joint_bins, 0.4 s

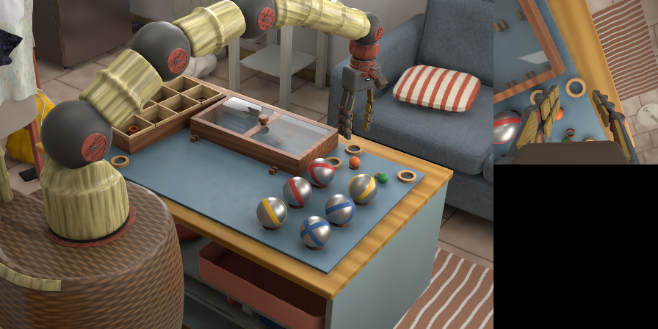R joints 13 62 12 42 0 65 -80, 827 -181 87, -1 1 -100, 92 -40 -2, 62. Torso joints 291. Base. Camera -704 -912 1045, 68 49 -54, 58 -82 0

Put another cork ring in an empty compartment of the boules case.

128 135 130 126 128 122 128 121 128 128 128 128
